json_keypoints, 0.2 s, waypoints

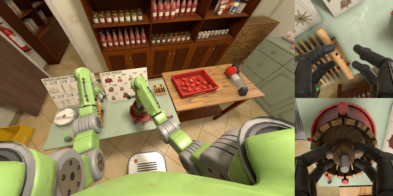R 504 8 171, 1 0 -100, 100 9 1, 39, tips 19 -28 146, 18 27 146, -18 28 146, -18 -28 146. L 567 329 208, 0 0 -100, -40 -92 0, 34, tips 19 25 146, 18 -25 147, -18 -25 146, -18 25 146. Base. Head -5 56. Camera 105 -5 859, 55 -5 -83, -10 -100 0
{"right": {"points": [502.8, 7.9, 291.0, 474.7, 5.6, 170.7, 533.7, 11.0, 171.4], "thumb": [18.6, -27.8, 145.9], "index": [18.4, 27.4, 146.5], "middle": [-18.4, 27.5, 146.3], "ring": [-18.4, -27.7, 146.2]}, "left": {"points": [567.7, 328.7, 327.7, 556.7, 304.1, 207.7, 578.3, 353.2, 207.6], "thumb": [18.6, 24.9, 146.4], "index": [18.4, -24.7, 146.5], "middle": [-18.4, -25.1, 146.3], "ring": [-18.4, 25.1, 146.2]}, "base": [0.0, 0.0, 0.000], "head": [-0.095, 0.979]}

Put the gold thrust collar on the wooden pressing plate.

{"right": {"points": [502.8, 7.1, 315.2, 474.9, 4.7, 194.9, 533.5, 10.1, 195.6], "thumb": [18.8, -28.2, 145.9], "index": [18.4, 27.2, 146.5], "middle": [-18.4, 27.3, 146.2], "ring": [-18.4, -27.5, 146.2]}, "left": {"points": [567.8, 328.8, 327.6, 556.8, 304.1, 207.7, 578.4, 353.2, 207.6], "index": [18.4, -24.4, 146.5], "middle": [-18.4, -25.2, 146.2], "ring": [-18.4, 25.2, 146.1]}, "base": [0.1, 0.0, 0.000], "head": [-0.092, 0.978]}
